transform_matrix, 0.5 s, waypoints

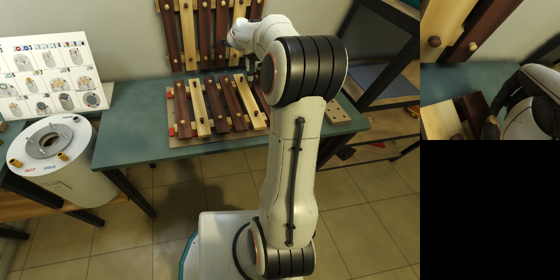R 748 -91 50, -5 -13 -99, 69 -72 6, 2, tips 24 50 153, 26 82 155, 9 64 89, -15 60 80, -31 59 72. Camera 14 154 603, 58 -2 -82, -3 -100 0
matrix: 0.722 0.690 -0.049 0.748 0.680 -0.721 -0.132 -0.091 -0.127 0.062 -0.990 0.050; gripper: 0.002; thumb: 0.024 0.050 0.153; index: 0.026 0.082 0.155; middle: 0.009 0.064 0.089; ring: -0.015 0.060 0.080; little: -0.031 0.059 0.072

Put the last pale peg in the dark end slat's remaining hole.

matrix: 0.724 0.688 -0.048 0.747 0.678 -0.723 -0.131 -0.092 -0.125 0.062 -0.990 0.048; gripper: 0.007; thumb: 0.024 0.046 0.153; index: 0.025 0.086 0.156; ring: -0.015 0.061 0.079
